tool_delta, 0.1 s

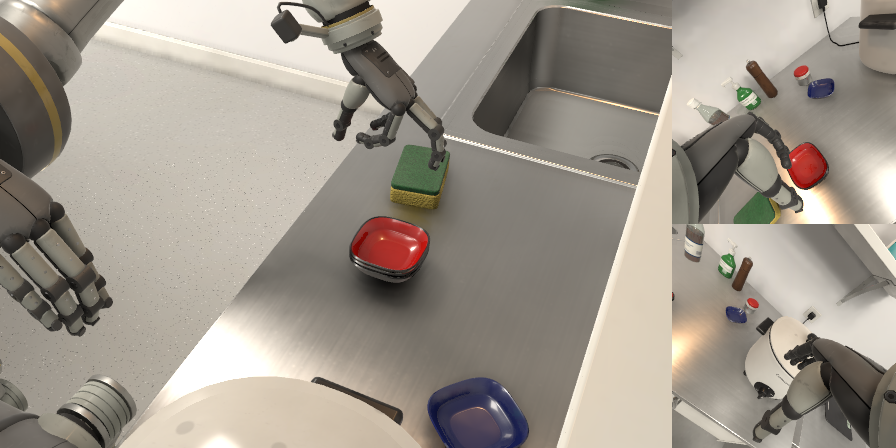R -210 388 376, 0 100 0, 90 0 -44, 81, tips 13 -10 103, 18 89 104, 3 90 105, -11 90 102, -24 88 86. L 35 495 674, -18 98 -8, -87 -12 48, 60, tips 3 2 104, 16 -29 87, 3 -111 90, -11 -111 88, -15 -30 84. Camera 660, 0 67 75, 100 0 0

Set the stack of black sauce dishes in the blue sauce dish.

R500500500 L498483540497506501498t500501500i500504494m500500500r500500500l501503497
